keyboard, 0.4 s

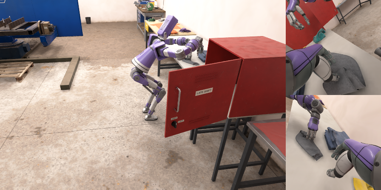R 644 748 2284, 5 100 8, 52 -9 85, 42, tips 15 18 125, 21 75 125, 4 75 126, -12 76 122. L 588 898 2556, 0 99 -11, -4 11 99, 36, tips 15 -21 124, 21 -72 125, 4 -73 125, -13 -73 121. Base. Camera 1742, 0 50 87, 100 0 0

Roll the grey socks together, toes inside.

L> a1 r23 w10 k3 z9 thumb 1 4 0 index 0 -6 0 middle 0 -4 0 ring 0 -4 0
